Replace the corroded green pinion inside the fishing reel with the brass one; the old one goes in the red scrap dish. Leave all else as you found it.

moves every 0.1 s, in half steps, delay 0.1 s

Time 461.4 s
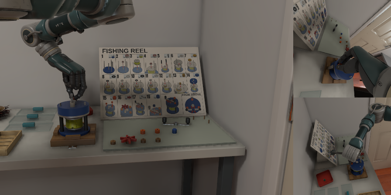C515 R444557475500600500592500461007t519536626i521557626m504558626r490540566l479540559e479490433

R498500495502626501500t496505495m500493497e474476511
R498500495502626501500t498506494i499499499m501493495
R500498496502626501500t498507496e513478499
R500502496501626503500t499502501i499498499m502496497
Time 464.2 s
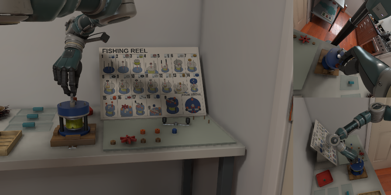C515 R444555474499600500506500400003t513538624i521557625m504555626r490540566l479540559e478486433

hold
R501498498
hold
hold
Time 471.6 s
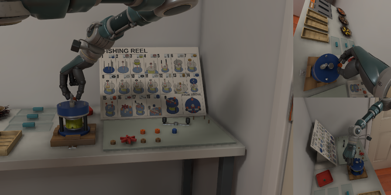C515 R444557473500600500408500538019t516529623i523562625m506562625r490540566l479540559e516482407

R499484497501434498500e479530526
R500488500500404500500
R498488499500390500500
R499488497498384499500
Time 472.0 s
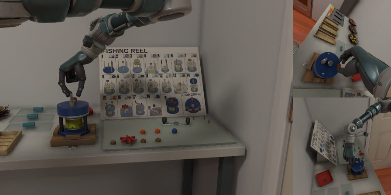C515 R444554474500600500400500491017t516531625i523562625m506562625r490540566l479540559e509487415

R499488497498380499500
R499488497498378499500e401498568
R498488499501378498500e401488557
R500486500501380498500e404484550
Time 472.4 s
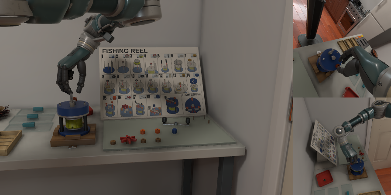C515 R444552473499600500440499420017t516531625i523562625m506562625r490540566l479540559e491487428

R500488500499380497500
R500488500500380496500e427472527
R500488500501380496500e441456519
R502486501501378496500e459452510
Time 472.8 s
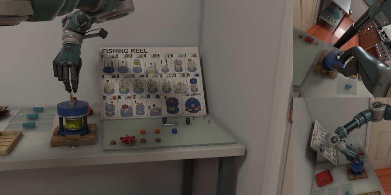C515 R444551474499600500519500402017t516531625i523562625m506562625r490540566l479540559e477481433

R500488500501378498500e480460503
R500488500499380497500e500464494
R498488499499380497500e513464490
R498488499499380497500e528464483
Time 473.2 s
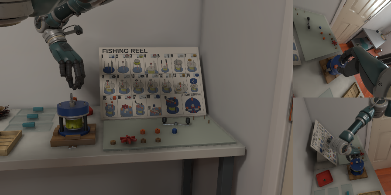C515 R444548474500600500586500449017t516531625i523562625m506562625r490540566l479540559e477473432

R497490497500382500500e541466478
R497490497498382499500e559478472
R497490497498380499500
R496490499500398500500
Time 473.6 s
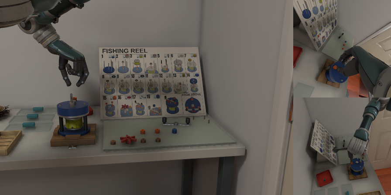C515 R444546474500600500595500530017t516531625i523562625m506562625r490540566l479540559e488467427

R497494497500442500500
R497496497500480500500
R496500499
hold
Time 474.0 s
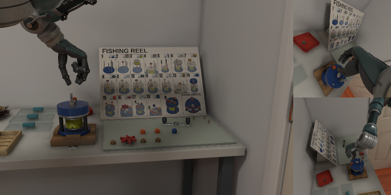C515 R444545474500600500578500563017t516531625i523562625m506562625r490540566l479540559e493466424

hold
hold
hold
hold
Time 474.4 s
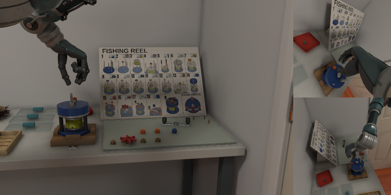C515 R444545474500600500578500563017t516531625i523562625m506562625r490540566l479540559e493466424

R521498496500498500500
R549500492500494500500
R580500489500490500500
R598504488500486500500e591530435
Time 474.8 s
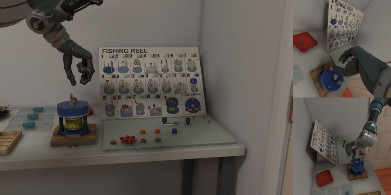C515 R453545474500600500576500566017t516531625i523562625m506562625r490540566l479540559e501467418

R605512486500482500500e595544424
R605524486500480500500e592558416
R598538488500480500500e579556417
R595550489500482500500e561546423
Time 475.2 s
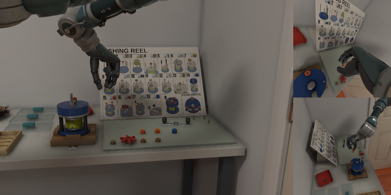C515 R474550471500600500566500575017t516531625i523562625m506562625r490540566l479540559e519477402

R586560489502482501500e551542426
R582568490502482501500e543544431
R580574489500482500500
R575574491500484500500
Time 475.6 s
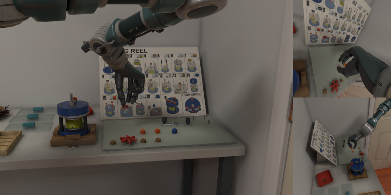C515 R492564469500600499556501583017t516531625i523562625m506562625r490540566l479540559e528485388

R554574494503490499500
R531570493503496499500
R510544496
R503516499500500500500
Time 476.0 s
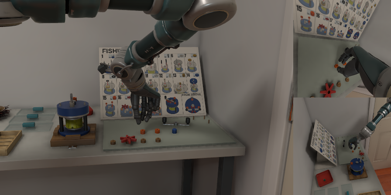C515 R500577469500600500552500585017t516531625i523562625m506562625r490540566l479540559e529488387

R499498497
hold
hold
hold
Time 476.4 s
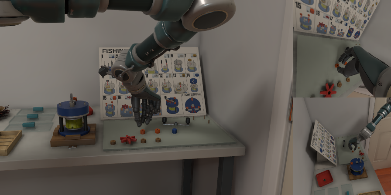C515 R501577469500600500552500585017t516531625i523562625m506562625r490540566l479540559e529488386

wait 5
R499516497
R499532497
R499538497
R498526499
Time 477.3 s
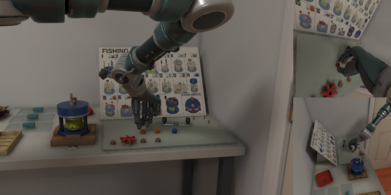C515 R501581469500600500552500585017t516531625i523562625m506562625r490540566l479540559e528490389

R497514497
hold
hold
hold
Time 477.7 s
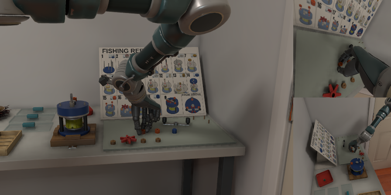C515 R500584468500600500552500585017t516531625i523562625m506562625r490540566l479540559e527490390

hold
hold
R500496500
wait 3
Rt499506500i500495500m500495500
hold
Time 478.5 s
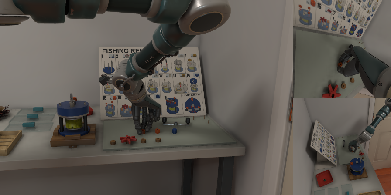C515 R501584469500600500552500585016t516531625i523562625m506562625r490540566l479540559e527490390

Rt500506500i500495500m500495500
Rt500502500i500498500m500499500
Rt501506498i500498499m500498499r500500499
Rt501509497i499497499m500496498r500500497l500500497
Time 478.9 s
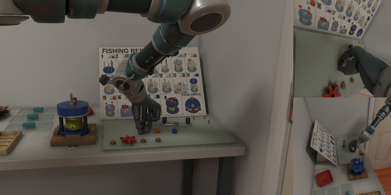C515 R501584469500600500552500585009t515534625i524558626m506559626r490540566l479540559e527490390

R498500499
Rt500509498i499495499m500495498r500500497
Rr500500497l500501498
Rl501501498
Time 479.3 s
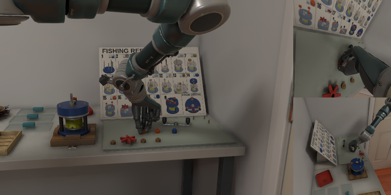C515 R501584469500600500552500585007t515536625i524558626m506558626r490540562l479540556e527490390

Rt501509497r500500497l500501498
hold
Rr500501498l500500498
hold
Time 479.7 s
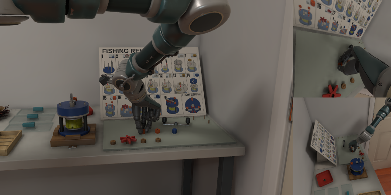C515 R501584469500600500552500585007t515536625i524558626m506558626r490541559l478541553e527490390

hold
Ri499496498r499501499
R497500497
hold
R497500497
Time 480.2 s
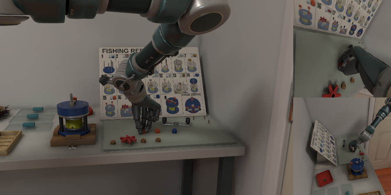C515 R501584469500600500552500585007t515536625i524558625m506558626r490542558l478541552e527490390

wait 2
R497486497
R495468496
R483446495500494500500
R464434492500486500500
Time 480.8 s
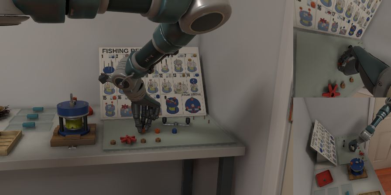C515 R500580469500600500552500586007t515536625i524558625m506558626r490542558l478541552e528489387

R441424491500474500500
R427422488500466500500
R419420487500460500500
R420422485500458500500
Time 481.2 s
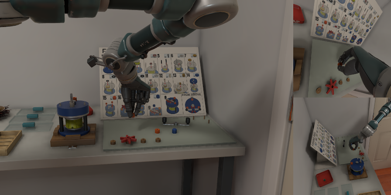C515 R488565467500600500535500594007t515536625i524558625m506558626r490542558l478541552e530487383

R418424484500456500500
R415426485500454500500
R407434484499452502500
R403444485499454502500
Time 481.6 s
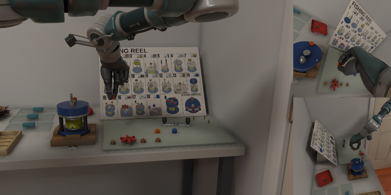C515 R472550464501600500504500600007t515536625i524558625m506558626r490542558l478541552e530485384

R397460482500456500500
R393474483500458500500e476480549
R389494481500460500500e468478558
R395510482500466500500e465484559
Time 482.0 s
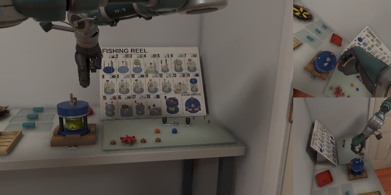C515 R451543462500600500473500596007t515536625i524558625m506558626r490542558l478541552e524481394

R422536484499478502500e470500548
R454550490499490502500
R481540494
hold
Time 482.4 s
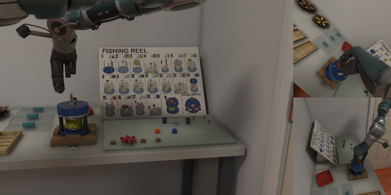C515 R437550460500600500460501592007t515536625i524558625m506558626r490542558l478541552e519481403

R499500497502500501500
hold
hold
hold
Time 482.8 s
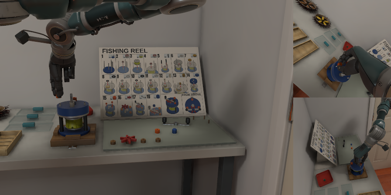C515 R436551460500600500460500592007t515536625i524558625m506558626r490542558l478541552e519482403

hold
R501510498
R503518499
R503522499
R501516498
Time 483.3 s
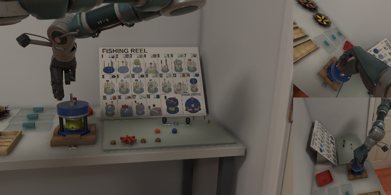C515 R437554460500600500460500592007t515536625i524558625m506558626r490542558l478541552e519483403

R499510497
R497504497
R497504497
hold
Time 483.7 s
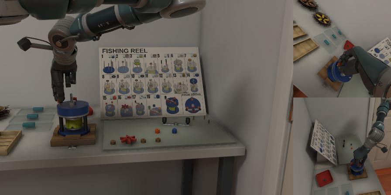C515 R437556460500600500460500592007t515536625i524558625m506558625r490542558l478541552e519483403

R500504496
R500504496
R500506496
R501506498
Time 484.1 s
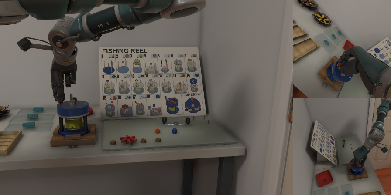C515 R437556460500600501460499592007t515536625i524558625m506558625r490542558l478541552e519484403

hold
R499508497t500508498r500501499
hold
R497508497
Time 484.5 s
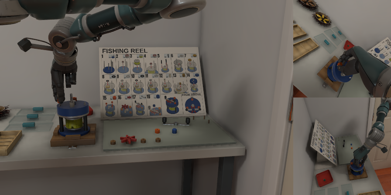C515 R437556460500600501460499592007t515536625i524558625m506558625r490542557l478541552e519484403

R498508495
R500508496
R500508496
hold
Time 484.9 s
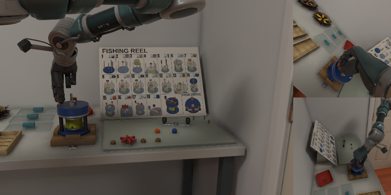C515 R437556460500600501460499592007t514536625i524558625m506558625r490542557l478541552e519484403

hold
hold
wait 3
R498500495
R498494495
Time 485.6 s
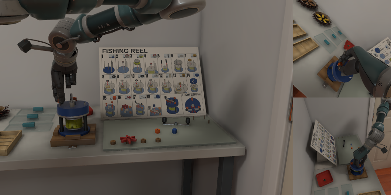C515 R437556460500600501460499592007t514536625i524558625m506558625r490542557l478541552e519484403

R497488497
R499482497
R499486497
hold
